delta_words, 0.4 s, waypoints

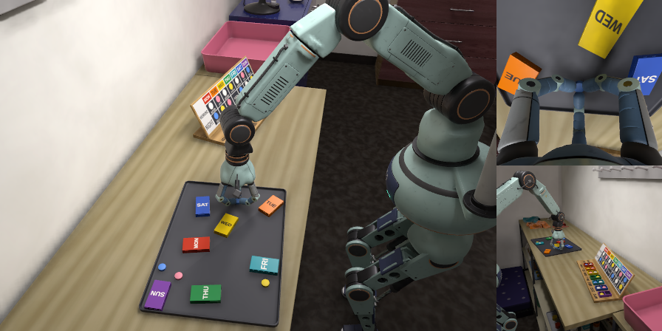R -26 725 712, -1 100 0, -87 0 49, 12, tips 0 -14 132, 12 7 132, -12 7 132. Base. Camera 741, 0 64 77, 100 0 0

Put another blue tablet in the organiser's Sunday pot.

R right 51 up 49 away 139 tipaway 0 close 12t500502499i497499498m503498498
